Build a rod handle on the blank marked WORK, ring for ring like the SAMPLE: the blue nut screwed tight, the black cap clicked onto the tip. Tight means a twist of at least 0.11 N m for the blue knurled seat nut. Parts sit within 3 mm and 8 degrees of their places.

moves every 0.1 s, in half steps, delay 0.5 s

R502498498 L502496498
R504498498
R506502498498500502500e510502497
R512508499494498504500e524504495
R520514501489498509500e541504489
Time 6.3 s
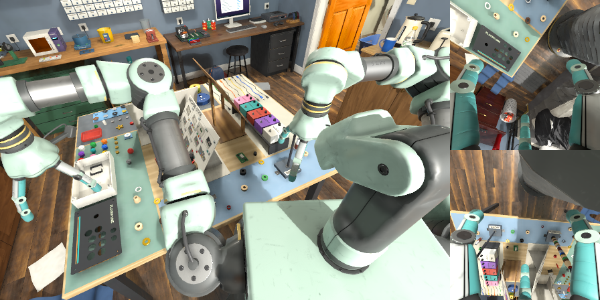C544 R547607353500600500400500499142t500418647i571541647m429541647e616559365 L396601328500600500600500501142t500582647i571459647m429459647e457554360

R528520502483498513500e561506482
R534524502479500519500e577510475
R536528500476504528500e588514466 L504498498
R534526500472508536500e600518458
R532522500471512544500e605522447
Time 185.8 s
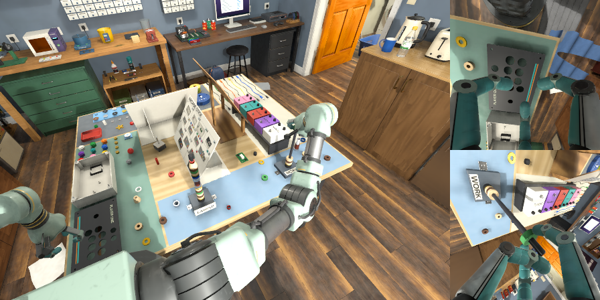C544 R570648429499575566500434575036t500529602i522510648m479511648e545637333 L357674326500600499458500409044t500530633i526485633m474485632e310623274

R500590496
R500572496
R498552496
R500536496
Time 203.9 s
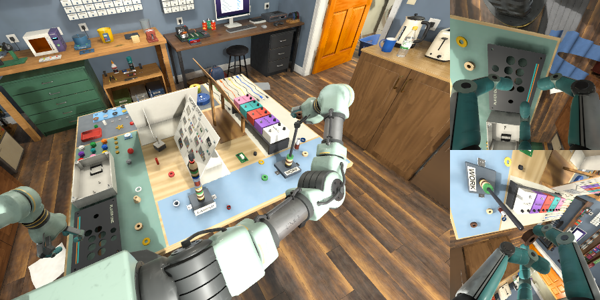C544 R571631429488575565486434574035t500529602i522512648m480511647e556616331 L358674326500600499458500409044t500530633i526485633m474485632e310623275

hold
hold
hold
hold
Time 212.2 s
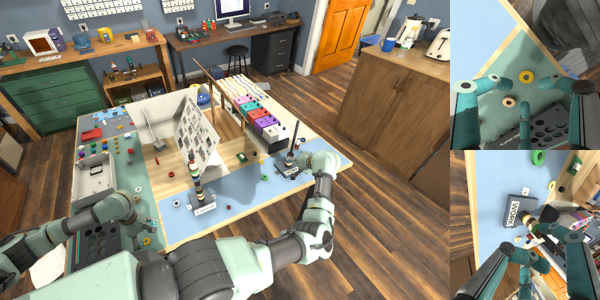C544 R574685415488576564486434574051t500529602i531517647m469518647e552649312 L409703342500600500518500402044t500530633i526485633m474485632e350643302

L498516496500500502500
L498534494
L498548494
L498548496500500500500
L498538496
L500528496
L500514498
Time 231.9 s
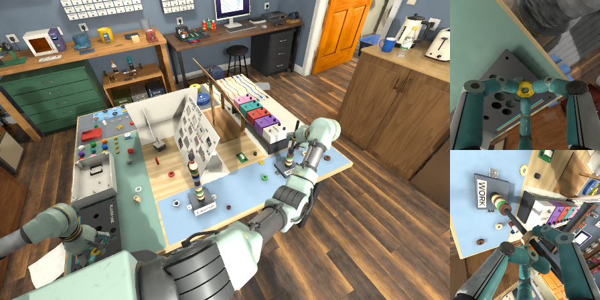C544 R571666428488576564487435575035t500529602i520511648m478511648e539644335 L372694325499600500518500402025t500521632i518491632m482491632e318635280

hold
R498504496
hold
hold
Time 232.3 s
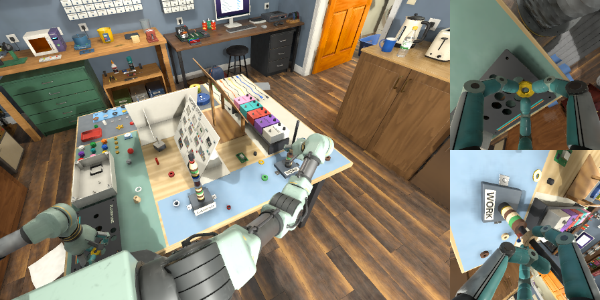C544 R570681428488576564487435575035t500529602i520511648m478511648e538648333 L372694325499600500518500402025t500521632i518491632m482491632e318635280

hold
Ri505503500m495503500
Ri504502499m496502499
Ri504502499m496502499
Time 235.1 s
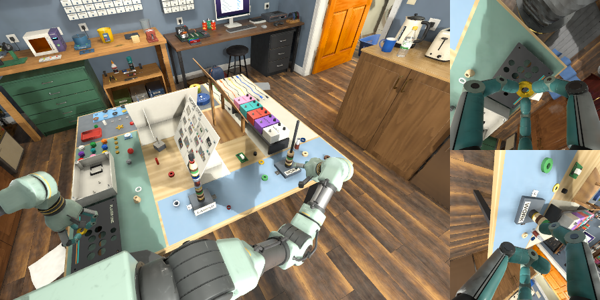C544 R580682400488576564487435575050t500529602i531518647m470518646e542660312 L372660332499600500507500400025t500521632i518491632m482491632e317608290

L501390520500510500500
L499402516500508500500
L501422512500506500500
L498442508500506500500
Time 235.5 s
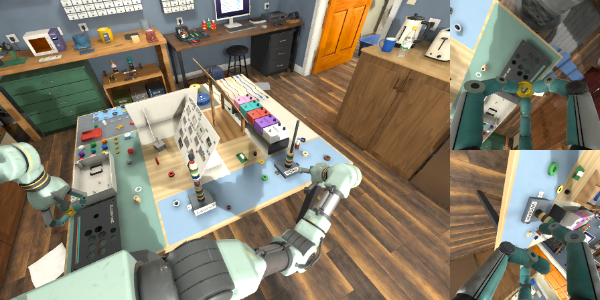C544 R581682396488576564486435575050t500529602i531518647m470518646e543660310 L372641336499600500500500400025t500521632i518491632m482491632e318594292

L498466504
L498482500
hold
hold
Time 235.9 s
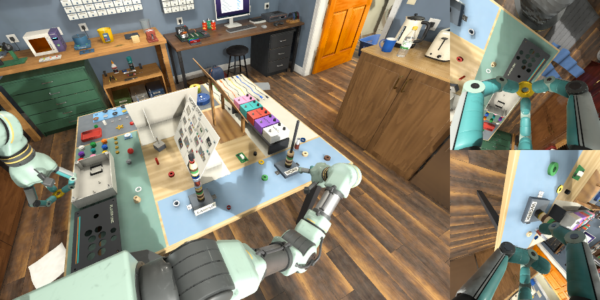C544 R581682396488576564487435575050t500529602i531518647m470518646e543661310 L373621340499600499494499400025t500521632i518491632m482491632e323577293

hold
hold
hold
L498498496
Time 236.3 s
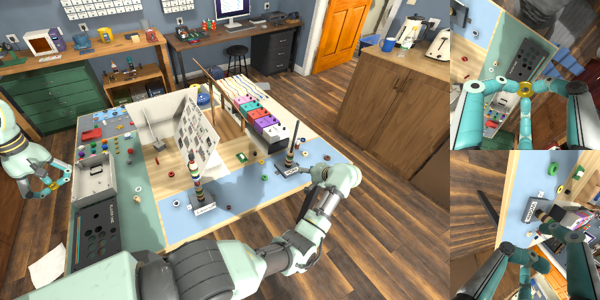C544 R581682396488576564486435575050t500529602i531518647m470518646e543661310 L373617341499600499492499400025t500521632i518491632m482491632e324574293

R500496498
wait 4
L498498496 B501497498
B502491495
B503483492
B505476488
B507469484
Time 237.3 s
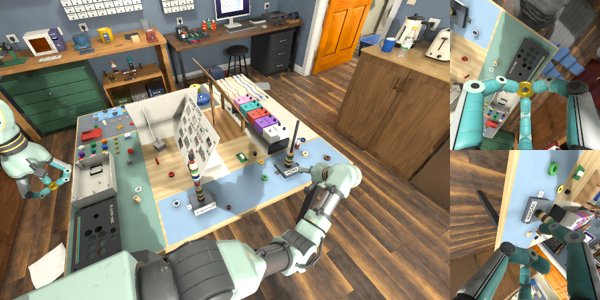C544 R582682396488576564486435575050t500529602i531518647m470518646e543660310 L372616341499600499492499400025t500521632i518491632m482491632e324574293

B508463481
L504498500 B508458478
B509453475
B510448473
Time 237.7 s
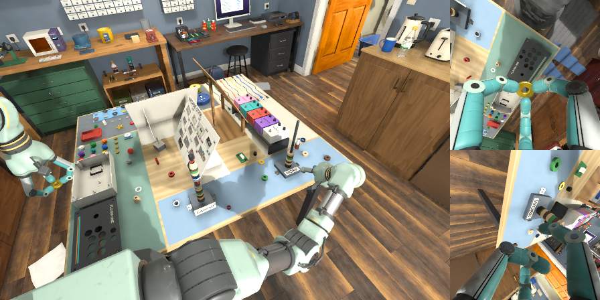C544 R586681396489576564487435575050t500529602i531518647m470518646e547660311 L375617344500600500491500400025t500521632i518491632m482491632e328574297

B511444471
B511441469
B512439468
B512437467
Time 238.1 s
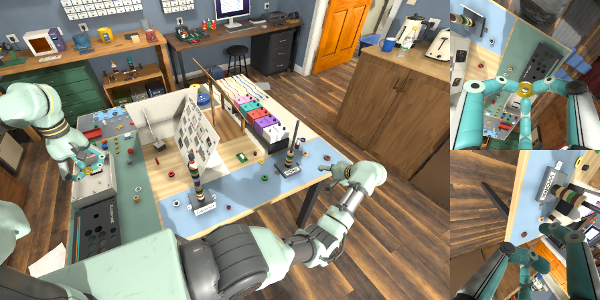C544 R610682398493576564492435576050t500529602i531518647m470518646e568660315 L397617359499600499485499401025t500521632i518491632m482491632e348574317

B512436467
B512435467
B512436467
B512438467
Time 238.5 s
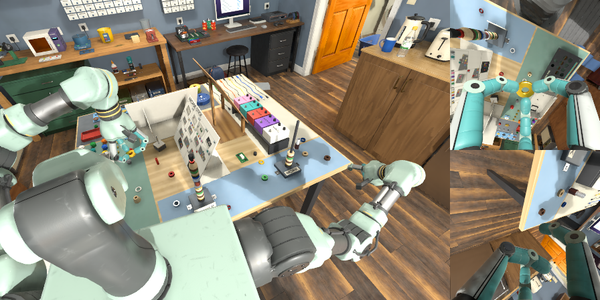C544 R638682396498576565498435576050t500529602i531518647m470518646e588660317 L423617373499600499477499403025t500521632i518491632m482491632e368574333

B511441469
B511443471
B510447472
B510451474
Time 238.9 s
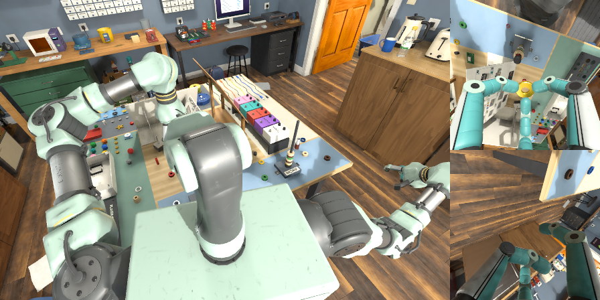C544 R675682392504576565505435576050t500529602i531518647m470518646e616660318 L458617390499600499468499405025t500521632i518491632m482491632e400574355

B509457477
B508462481
L494498496 B506468484
B505474487
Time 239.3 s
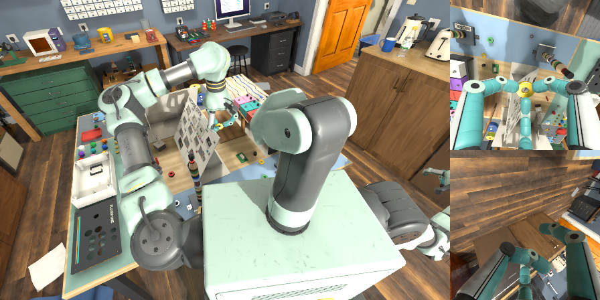C544 R709683385510576564512435575050t500529602i531518647m470518646e643661316 L493617403499600500459499409025t500521632i518491632m482491632e431574373

B504481490
B503489493
hold
hold
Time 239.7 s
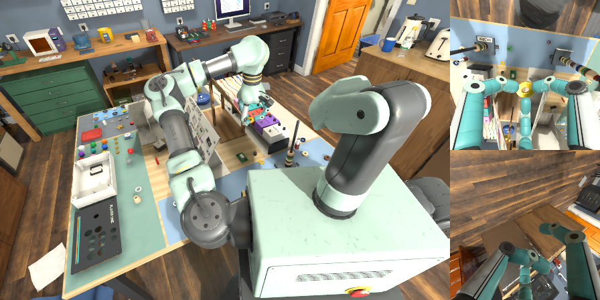C544 R733683377514576563518435574050t500529602i531518647m470518646e663661313 L520617410499600500453499412025t500521632i518491632m482491632e455574385

hold
hold
hold
hold
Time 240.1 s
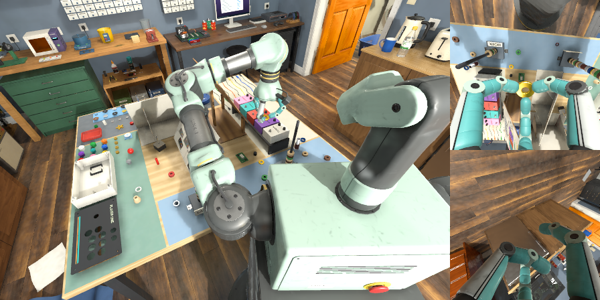C544 R745683373516576563520435573050t500529602i531518647m470518646e673661311 L532617412499600500450499413025t500521632i518491632m482491632e467574390

hold
hold
hold
Li493505495m507502495
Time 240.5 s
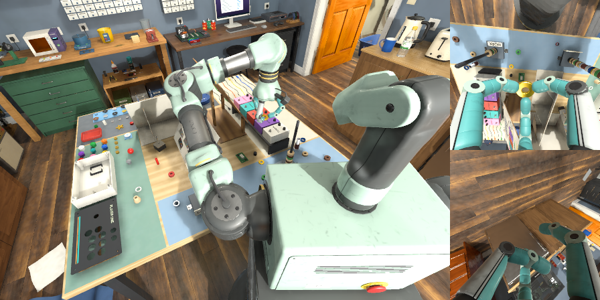C544 R744682373517576563520435573050t500529602i531518647m470518646e673660311 L531617412499600500450499413025t500521632i518491632m482491632e467574390

hold
hold
Rt500496511
Rt500494514
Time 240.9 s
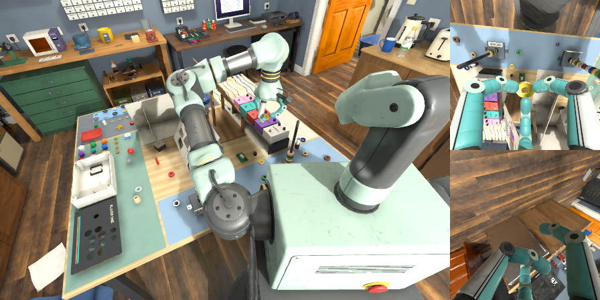C544 R744682373517576563520435573050t500529602i531518647m470518646e673660311 L532617413499600500450499413025t500521632i518491632m482491632e467574390

Rt500493514
Rt500492511
Rt500491511
Rt500491511
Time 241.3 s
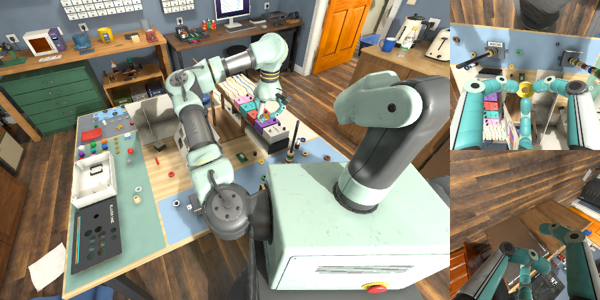C544 R744682373517576563520435573050t500529603i531518647m470518646e673660311 L532617412499600500450499413025t500521633i518491632m482491631e467574390

Rt500490510
Rt500492506
Rt500495502
Rt500494502
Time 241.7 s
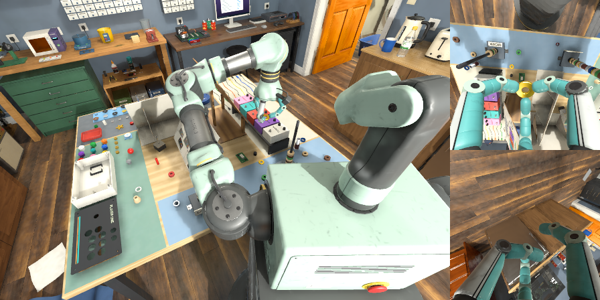C544 R744682373517576563520435573044t500519621i531518647m470518646e673660311 L531617412499600500450499413025t500521633i518491632m482491631e467574390

Rt500494502
Rt500494502
Rt500494501 Lm506502497
Rt500494501m504497501
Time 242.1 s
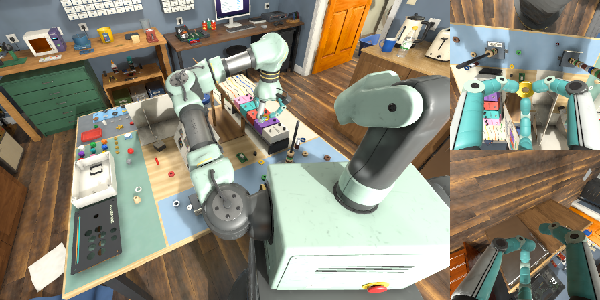C544 R744682373517576563520435573037t500509632i531518647m470518646e673660311 L531617412499600500450499413025t500521633i518491632m482491631e467574390

Rt500494501m504498501
Rt500494501m509495497
Rt500494501m509495497
Rt500491504m508495497
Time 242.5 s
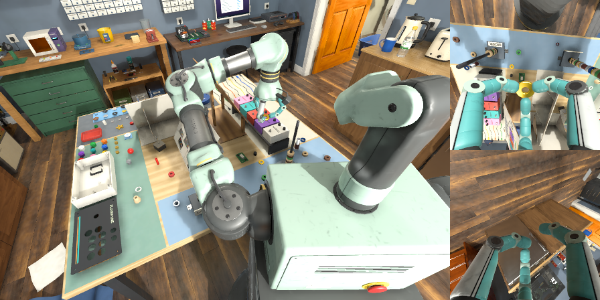C544 R744682373517576563520435573032t500502634i531518647m470518646e673660311 L531617412499600500450499413025t500521633i518491632m482491631e467574390

Rt500485508m508495496
Rt500485507m508495496
Rt500485506m508495496
Rt500485504m508496495
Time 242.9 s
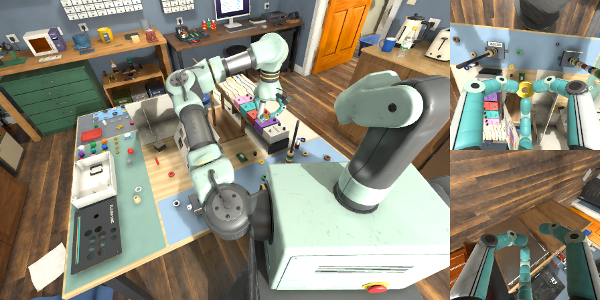C544 R744682373517576563520435573031t500495635i531518647m474515647e673660311 L531617412499600500450499413025t500521633i518491632m482491631e467574390

Rt500485503m508496495
Rt500487502m507496495
Rt500488501m507496495
Rt500490499m507496494
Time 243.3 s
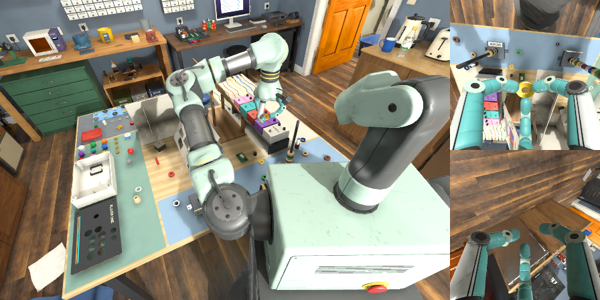C544 R744682373517576563520435573033t500479643i531518647m485509642e673660311 L531617412499600500450499413025t500521633i518491632m482491631e467574390

Rt500492499m507496494
Rm506496494 L500498498
Rm506496494 L512502505
Rm506496493 L531508514
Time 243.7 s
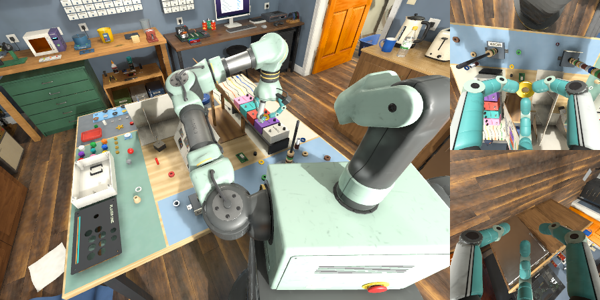C544 R744682373517576563520435573038t500461647i531518647m494504636e673660311 L531617412499600500450499413025t500521633i518491632m482491631e467574390

Rm506497493 L552516525
Rm506497493 L568520534
Rm505497493 L585526543
Rm505497493 L595530548502500498500e608538527
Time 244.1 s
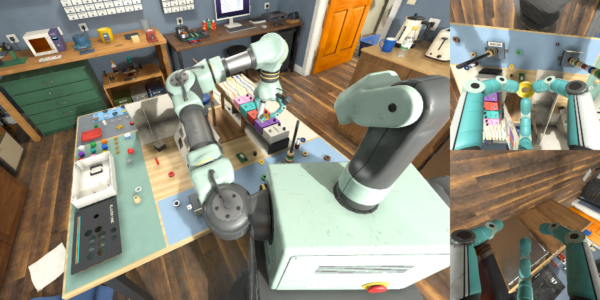C544 R744682373517576563520435573043t500450647i531518647m502499629e673660311 L532617412499600500450499413025t500521633i518491632m482491631e467574390

Rt500503499m505497493 L601532550e616544523
Rt500502499m504497492 L601532550
Rt500500499m504498492 L591528544
Rt500500499m504498492 L579524539
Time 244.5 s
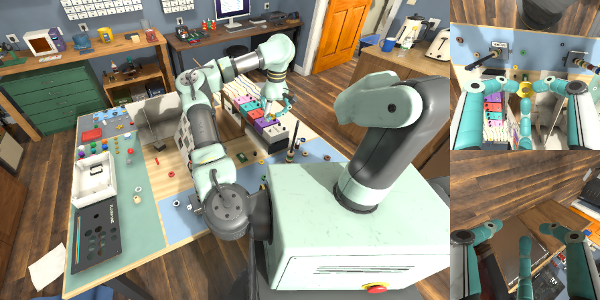C544 R744682373517576563520435573049t500449647i531518647m509495621e673660311 L539619416499600499450499413025t500521633i518491632m482491631e475575393

Rt500500499m503499493 L558516528
Rt500500499m501499495 L539510520
Rm500500496 L523504511
Rt500500499m500500496 L512502505
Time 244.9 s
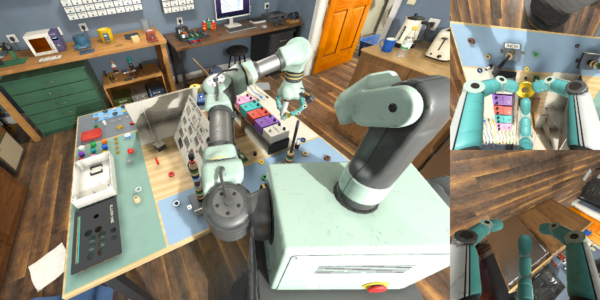C544 R744682373517576563520435573052t500451646i531518647m516491611e673660311 L559625427499600499450499413025t500521633i518491632m482491631e499582397

hold
Rt500501499m500500496
Rt500502499 L498498498
Rm499500497 L498498498
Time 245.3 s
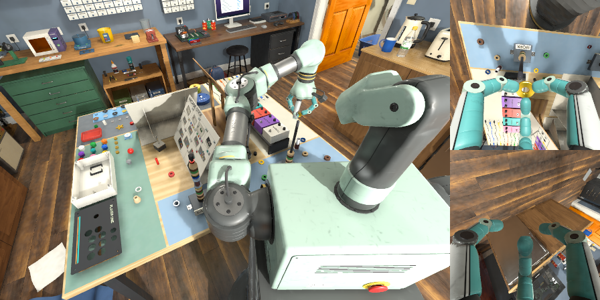C544 R744682373517576563520435573055t500451644i531518647m519489603e672661311 L569629432499600500450499413025t500521633i518491632m482491631e510584396

Rt500502499m499500497
Rt500502499
Rt500502499
Rt500502499
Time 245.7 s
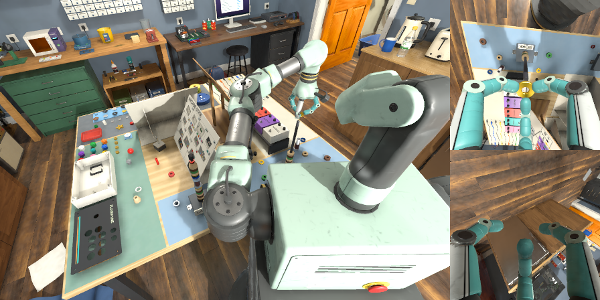C544 R744682373517576563520435573053t500452643i531518647m518489598e672661311 L570629433500600500450500413025t500521633i518491632m482491631e511585396

Rt500502499
Rt500503499
Re511490477
Rt500502499e519480453
Rt500502499e526470434
Rt500502499e528462434
Rt500502499e528458438 Li492504495m505501498
Rt500502499e529452444
Rt500502499e529448448
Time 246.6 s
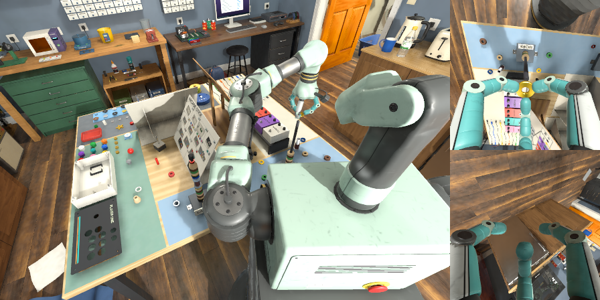C544 R744682373517576563520435573049t500458641i531518647m518489595e674659307 L571629433500600500450500413025t500521633i518491632m482491631e511585396

Re529444454
Re529440458
Re530436464
Re528434470
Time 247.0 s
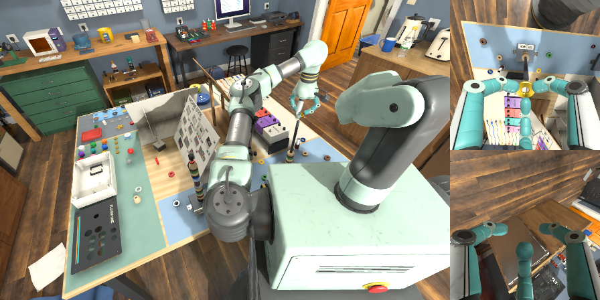C544 R744682373517576563520435574048t500461639i531518647m518489595e678653296 L571629433500600500450500413025t500521633i518491632m482491632e511585396

Re527434478
Re525434484
Re521442491
hold
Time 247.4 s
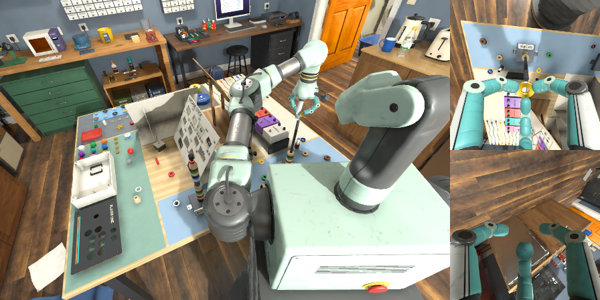C544 R744682373517576563520435574047t500462639i531518647m518489595e682646289 L570629433500600500450500413025t500521632i518491632m482491632e511585396

hold
hold
hold
R476494503504496496500
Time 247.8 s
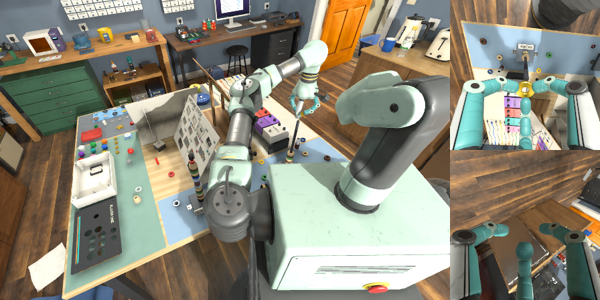C544 R744682373517576563520435573046t500462639i531518647m518489595e686634284 L571629433500600500450500413025t500521632i518491632m482491632e511585396

R454494509506490494500
R425492517509484489500
R407492522513480487500
R387490527515478483500
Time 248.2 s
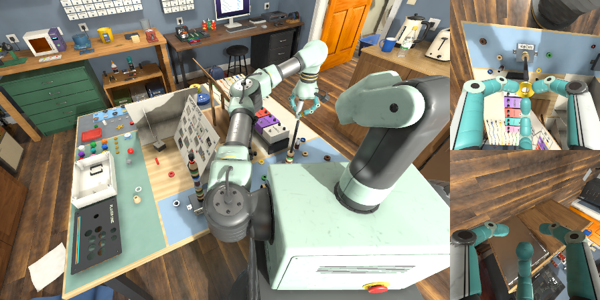C544 R744682373517576563520435573046t500462639i531518647m518489595e688630283 L571629433500600500450500413025t500521632i518491632m482491632e511585396

R374490532517474481500
R366490534519472479500
R362490535519470481500
R362488535519470481500
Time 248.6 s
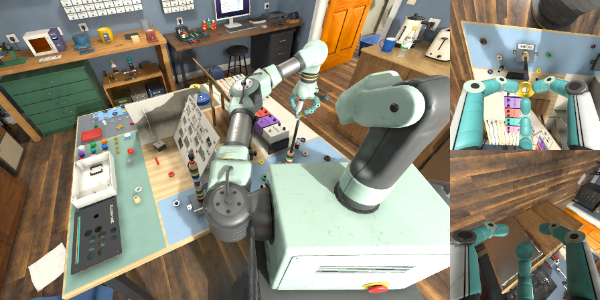C544 R736682375516573566513432572046t500462639i531518647m518489595e686632279 L571629433500600500450500413025t500521632i518491632m482491632e511585396

R364488534519470481500
R364490534519470479500
R364490534521470479500e454562503
R364490534521472481500e452564509
